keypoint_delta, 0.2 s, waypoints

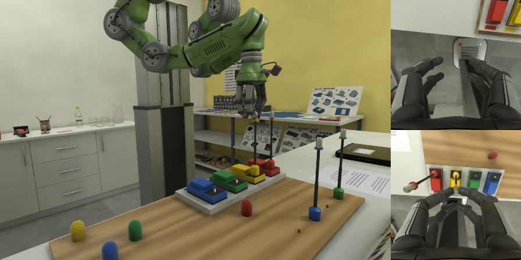R 165 71 684, 0 100 0, -70 0 -71, 5, tips 18 -10 145, 18 12 145, -18 6 146, -18 -4 146. L 225 64 969, 0 100 0, -72 0 -70, 49, tips 18 33 147, 18 -32 147, -18 -32 147, -18 32 147. Base. Camera 1057, -1 17 99, 100 3 0

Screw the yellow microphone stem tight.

R507500504503500487500500512t500520489i500471484m500471481r500530480 L500500500497500497503500503t500500501i500500500m500500500r500500500 B500500500
